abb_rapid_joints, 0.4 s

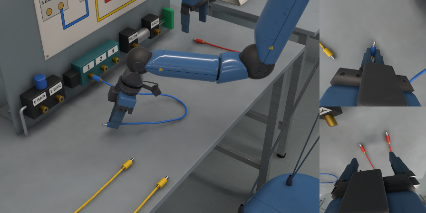R joints -25 31 72 0 -103 25, 563 10 122, 0 0 -100, 0 -100 0, 94. L joints 39 9 88 -3 -75 9, 459 537 48, 25 28 -93, 74 -68 0, 15. Torso joints 802. Base. Camera -362 1274 955, 52 -60 -61, -76 -65 -1
T_ROB_R: MoveAbsJ [-25.1,30.5,72.1,0.0,-102.7,25.1], vmax, fine, tool0;
T_ROB_R: g_MoveTo 94.0;
T_ROB_L: MoveAbsJ [38.9,9.3,87.7,-3.5,-75.4,8.7], vmax, fine, tool0;
T_ROB_L: g_MoveTo 14.5;
Set_torso [801.5];
Set_base [0.0,0.0,0.0];

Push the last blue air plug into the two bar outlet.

T_ROB_R: MoveAbsJ [-25.1,30.5,72.2,0.0,-102.7,25.1], vmax, fine, tool0;
T_ROB_L: MoveAbsJ [40.5,16.7,81.0,3.8,-75.6,-9.7], vmax, fine, tool0;
T_ROB_L: g_MoveTo 0.1;
Set_base [-0.1,-0.1,0.0];
